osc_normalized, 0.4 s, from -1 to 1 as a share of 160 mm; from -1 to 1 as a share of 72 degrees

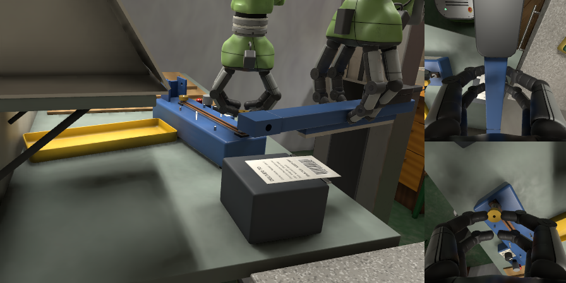R 515 188 97, -5 -7 -100, 84 -55 0, 17, tips 18 -18 131, 18 16 130, -18 11 128, -18 -10 128. L 483 396 160, 0 0 -100, 1 100 0, 29, tips 18 22 146, 18 -22 146, -18 -23 146, -18 22 146. Base. Camera 926 731 292, -50 -79 -35, -85 52 5

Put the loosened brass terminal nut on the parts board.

[-0.029, -0.419, 0.082, 0.000, 0.000, -0.255, 0.97, 0.000, 0.006, -0.006, 0.000, 0.000, 0.000, 0.000, -0.014, -0.001, 0.000, 0.008, -0.001, 0.000, 0.000, 0.000, 0.000, 0.000, 0.000, 0.77, 0.000, 0.000, 0.000, 0.000, 0.000, 0.000, 0.000, 0.000, 0.000, 0.000, 0.000, 0.000, 0.000, 0.000, 0.000]
